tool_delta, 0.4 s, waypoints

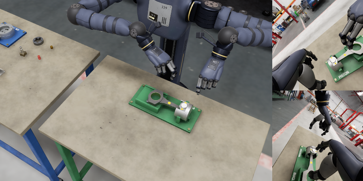R 133 899 824, 22 97 -13, 68 -25 -69, 71, tips 15 4 124, 24 89 126, 6 90 126, -10 40 66, -21 39 60. L 279 884 737, 0 100 0, 54 0 84, 47, tips 15 -4 123, 15 -89 124, 6 -44 74, -10 -41 66, -22 -39 59. Camera 1089, 0 78 63, 100 0 0

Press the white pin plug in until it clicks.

done
